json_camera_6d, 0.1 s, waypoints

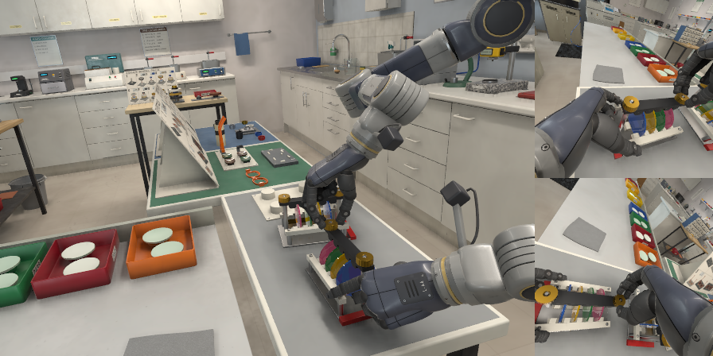R 113 75 660, 8 93 35, -99 3 17, 16, tips 10 30 124, 24 61 125, 6 61 124, -10 43 55, -22 42 50. L 151 173 577, -16 36 92, 96 -16 23, 61, tips 16 4 125, 17 -99 126, 6 -45 63, -11 -43 56, -22 -42 51. Base. Camera 1274, -8 -93 -35
{"right": {"position": [0.113, 0.075, 0.660], "rotation": [-0.146, 0.354, -0.924, -0.986, 0.027, 0.166], "gripper": 0.016, "thumb": [0.010, 0.030, 0.124], "index": [0.024, 0.061, 0.125], "middle": [0.006, 0.061, 0.124], "ring": [-0.010, 0.043, 0.055], "little": [-0.022, 0.042, 0.050]}, "left": {"position": [0.151, 0.173, 0.577], "rotation": [-0.229, -0.920, 0.319, 0.961, -0.161, 0.225], "gripper": 0.061, "thumb": [0.016, 0.004, 0.125], "index": [0.017, -0.099, 0.126], "middle": [0.006, -0.045, 0.063], "ring": [-0.011, -0.043, 0.056], "little": [-0.022, -0.042, 0.051]}, "base": [0.000, 0.000, 0.000]}

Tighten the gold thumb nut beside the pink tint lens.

{"right": {"position": [0.111, 0.075, 0.660], "rotation": [-0.149, 0.353, -0.924, -0.985, 0.025, 0.168], "gripper": 0.020, "thumb": [0.010, 0.028, 0.124], "index": [0.024, 0.064, 0.125], "middle": [0.006, 0.063, 0.124], "ring": [-0.011, 0.042, 0.056], "little": [-0.021, 0.041, 0.051]}, "left": {"position": [0.152, 0.174, 0.578], "rotation": [-0.229, -0.920, 0.317, 0.963, -0.166, 0.213], "gripper": 0.046, "thumb": [0.016, -0.029, 0.125], "index": [0.017, -0.062, 0.127], "middle": [0.006, -0.045, 0.063], "ring": [-0.010, -0.042, 0.056], "little": [-0.022, -0.042, 0.050]}, "base": [0.000, 0.000, -0.001]}
